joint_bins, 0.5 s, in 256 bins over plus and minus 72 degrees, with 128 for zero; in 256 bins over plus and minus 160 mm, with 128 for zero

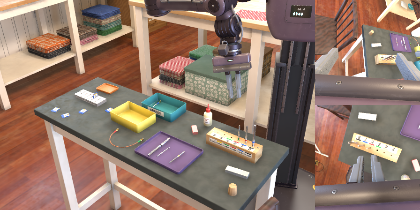R joints 50 76 -48 141 -81 -15 -28, 376 -215 199, 32 18 -93, -1 -98 -19, 13. L joints 21 50 -12 134 -70 -17 -71, 454 87 279, 49 -64 -59, -53 -76 39, 110. Torso joints 766. Base. Camera 1398 -159 766, -82 -25 -51, -26 96 -5

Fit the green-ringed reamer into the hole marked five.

169 106 61 126 126 97 155 29 128 128 128 128 128 128 128 255 128 128 128 128
